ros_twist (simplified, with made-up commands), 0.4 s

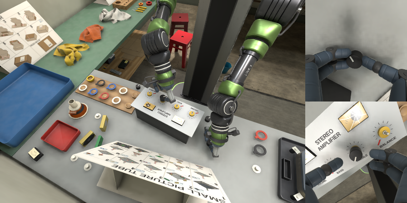R 482 -27 154, -2 -5 -100, -49 -87 6, 44, tips 0 -31 129, 12 30 131, -12 30 131. L 511 231 2, -5 -3 -100, 84 53 -6, 16, tips 0 16 128, 12 -17 130, -12 -17 130. Base. Camera 854 176 703, -48 -33 -81, -53 85 -4

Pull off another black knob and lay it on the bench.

right_twist: {linear: {x: 0.000, y: 0.003, z: -0.053}, angular: {x: 0.00, y: 0.00, z: 0.00}}
right_gripper: {position: 0.031}
right_thumb: {thumb_x: 0.000, thumb_y: 0.017, thumb_z: 0.001}
right_index: {index_x: 0.000, index_y: -0.018, index_z: 0.000}
right_middle: {middle_x: 0.000, middle_y: -0.020, middle_z: 0.000}
left_twist: {linear: {x: 0.001, y: 0.001, z: -0.001}, angular: {x: 0.00, y: 0.00, z: -0.02}}
left_gripper: {position: 0.019}
left_thumb: {thumb_x: 0.000, thumb_y: 0.040, thumb_z: 0.017}
left_index: {index_x: 0.000, index_y: -0.044, index_z: 0.024}
left_middle: {middle_x: 0.000, middle_y: -0.044, middle_z: 0.024}
cmd_vel: {linear: {x: 0.000, y: 0.000}, angular: {z: 0.000}}
